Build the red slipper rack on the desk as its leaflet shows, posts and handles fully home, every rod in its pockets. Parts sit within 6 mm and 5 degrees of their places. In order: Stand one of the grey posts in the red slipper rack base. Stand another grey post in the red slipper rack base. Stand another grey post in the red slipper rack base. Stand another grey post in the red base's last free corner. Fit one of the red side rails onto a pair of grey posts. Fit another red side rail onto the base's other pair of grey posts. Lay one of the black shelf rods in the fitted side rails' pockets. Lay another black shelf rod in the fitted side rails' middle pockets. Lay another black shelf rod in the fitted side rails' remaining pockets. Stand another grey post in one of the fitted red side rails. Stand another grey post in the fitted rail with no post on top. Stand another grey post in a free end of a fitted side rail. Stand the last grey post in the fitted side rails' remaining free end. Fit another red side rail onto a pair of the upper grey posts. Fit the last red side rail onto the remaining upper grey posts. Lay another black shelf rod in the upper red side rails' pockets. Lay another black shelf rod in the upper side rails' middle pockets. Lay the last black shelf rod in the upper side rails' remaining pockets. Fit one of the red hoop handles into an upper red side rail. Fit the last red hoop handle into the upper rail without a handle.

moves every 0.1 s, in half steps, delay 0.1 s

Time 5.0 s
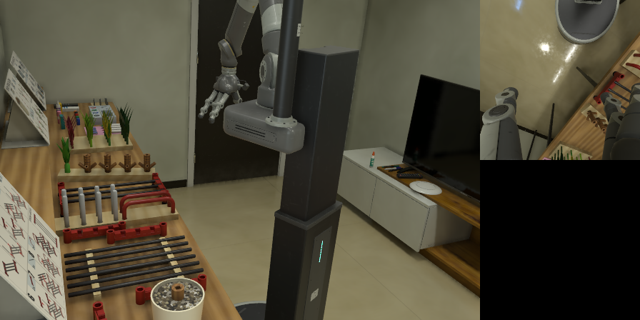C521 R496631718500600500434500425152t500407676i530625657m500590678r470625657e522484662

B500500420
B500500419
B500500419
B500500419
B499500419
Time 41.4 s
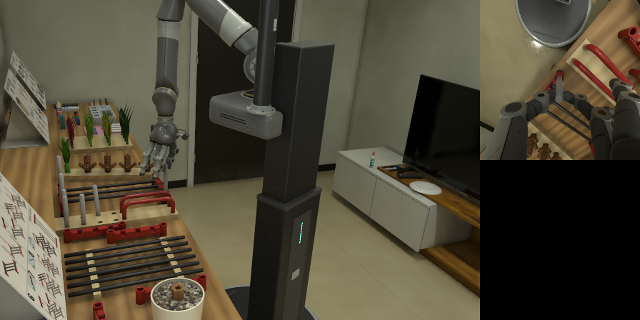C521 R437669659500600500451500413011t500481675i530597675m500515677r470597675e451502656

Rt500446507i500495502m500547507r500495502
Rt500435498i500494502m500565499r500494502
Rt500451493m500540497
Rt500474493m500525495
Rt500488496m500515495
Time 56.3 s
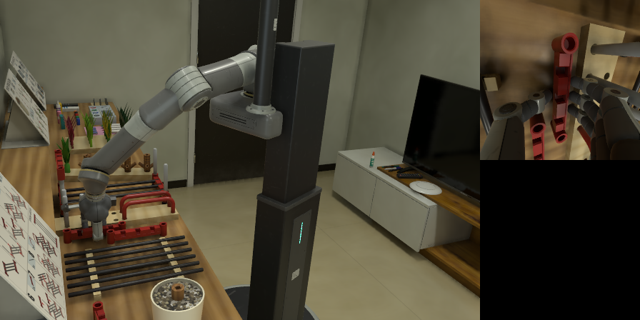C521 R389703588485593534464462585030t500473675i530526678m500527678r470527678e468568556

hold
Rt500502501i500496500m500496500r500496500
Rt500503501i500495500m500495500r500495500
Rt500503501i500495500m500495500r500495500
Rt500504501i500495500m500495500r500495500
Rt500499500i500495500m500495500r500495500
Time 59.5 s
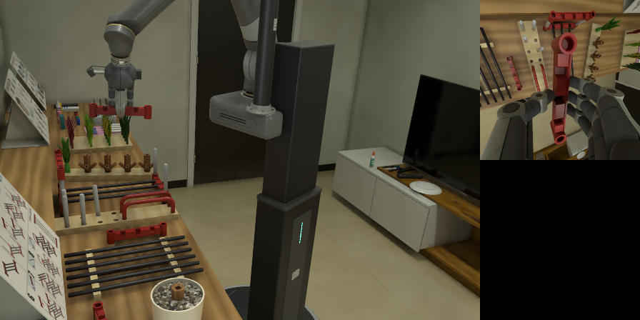C521 R406603625490595531484468593020t500477676i530520678m500520678r470520678e491479597

R543484600492546501500e507482542
R545492601492546501500e498488534
R545504601494548500500e488496527
R544514597493548498500
R541530594495548497500
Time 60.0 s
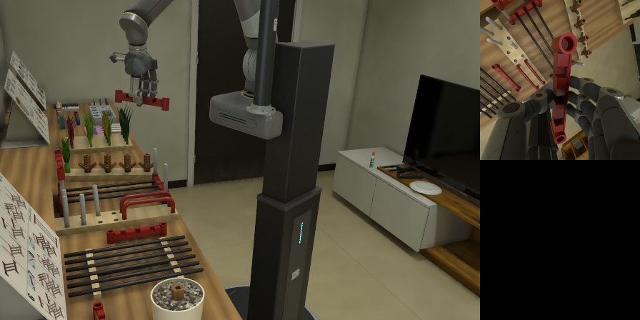C521 R418601653502597524526476594020t500477676i530520678m500520678r470520678e492474609

R538546591497548499500
R534564579499548498500
R530576568499548496500
R524588555499546496500
R519596544501544497500
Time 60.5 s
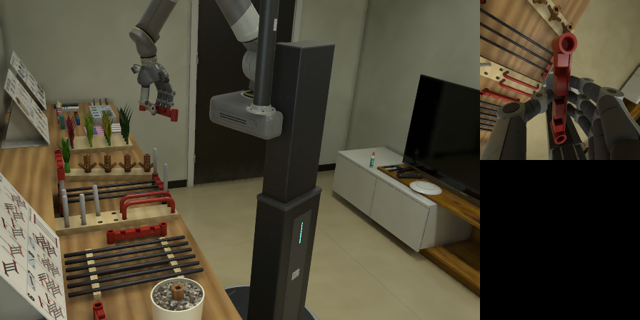C521 R428618675515597517565477573020t500477676i530520678m500520678r470520678e474482612

R512602532501542497500
R509604522503540497500t500508497
R505604515503536497500
R503598510503530497500
R501576504502520499500
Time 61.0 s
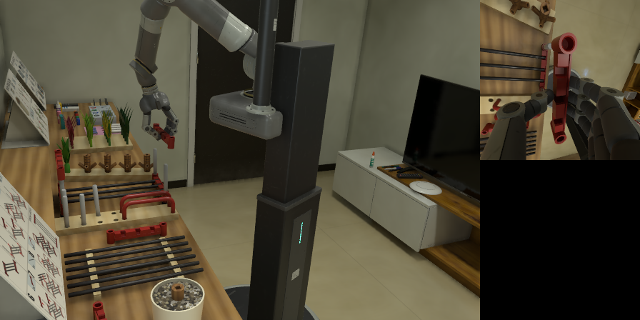C521 R431646682525596512586473543020t500477676i530520678m500520678r470520678e449503616

R502552499
R502524499501502502500
R500506500
hold
hold
hold
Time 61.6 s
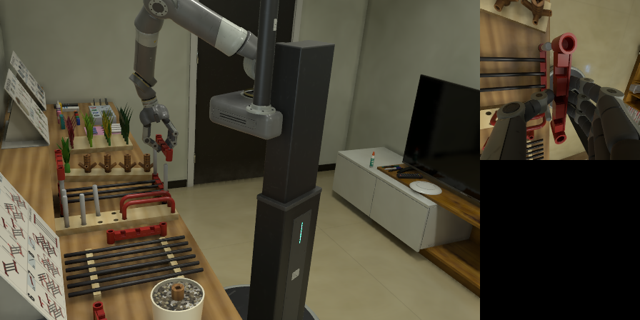C521 R431656682525596511589472537020t500477676i530520678m500520678r470520678e441513618

hold
R487508492501498496500
R477518487503498491500
R482524489
R492526496
R501530502
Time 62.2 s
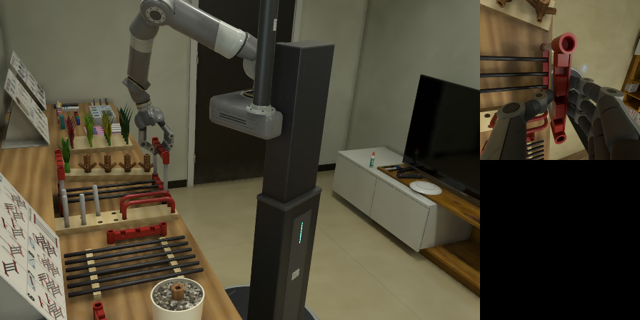C521 R428659680529595513587468537020t500477676i530520678m500520678r470520678e439519615

R503530501
R500520500
hold
hold
Rt500506498i500498499m500498499r500498499
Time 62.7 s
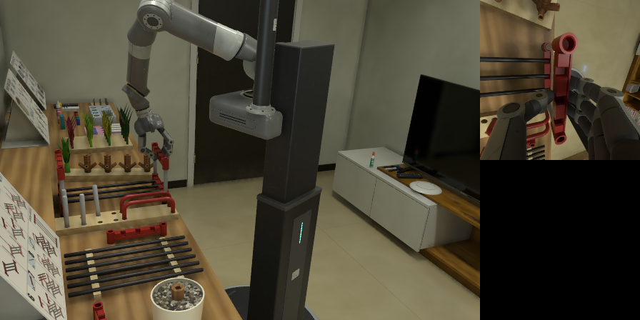C521 R428665680529595513587468537019t500478675i530520678m500520678r470520678e437523616

R500502500t500502500i500499500m500499500r500499500
Rt500499500i500501500m500501500r500501500
R500500500t500498500i500502500m500502500r500502500
R500496500t500496500i500503500m500503500r500503500
R500490500t500496500i500504500m500504500r500504500
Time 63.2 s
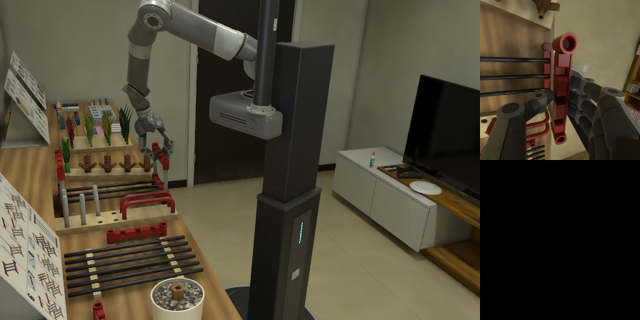C521 R428665680529595512587468537023t500476675i530522678m500522678r470522678e437523616

R502474499498498501500
R500458494496494501500t500498500
R498446469494484500500t500498500i500501500m500501500r500501500
R495446441489474499500m500501500r500501500
R495472413488468502500
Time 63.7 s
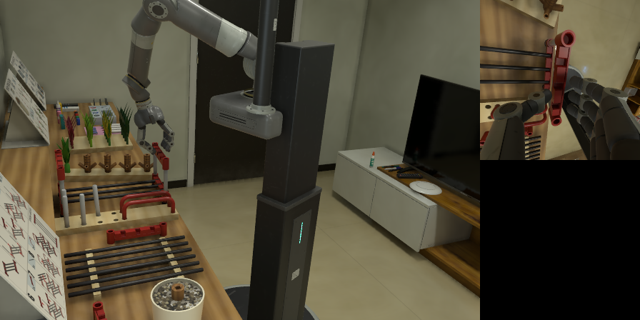C521 R428655675527596511584471546030t500472676i530526678m500526678r470526678e441515614

R494506399486466502500
R493522395486464502500
R491522394484462503500
R492522391484460503500
R493522393485458505500
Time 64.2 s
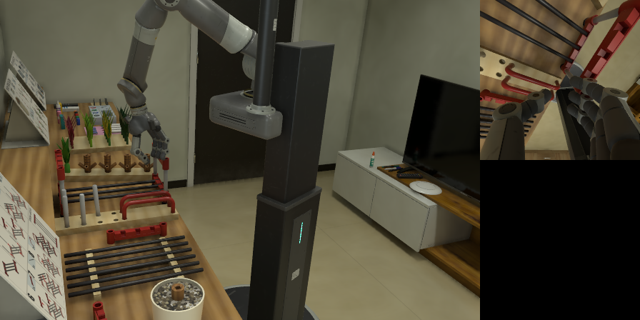C521 R426657647522597507563481575032t500472676i530526678m500527678r470526678e449507607

R493522393483456506500
R493522395483456506500
R493522395485458507500
R493520393486458509500
R493520393488456508500
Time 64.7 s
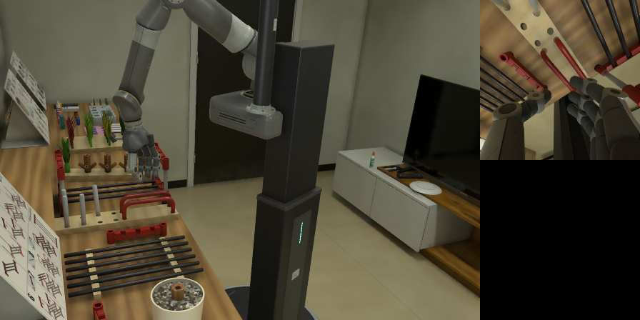C521 R424663617515599501527495596032t500472676i530526678m500527678r470526678e452505602

R491522394488458508500
R493524393488460508500
R493526395489460510500
R493538401490462509500
R494554411492464509500
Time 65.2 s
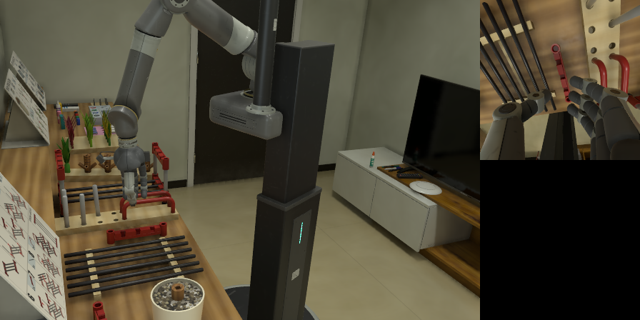C521 R421670588508600496487505599032t500472676i530526678m500527678r470526678e453509595

R499574431492466509500
R501584451492470507500
R501574477496482506500
R499552492
R501526497
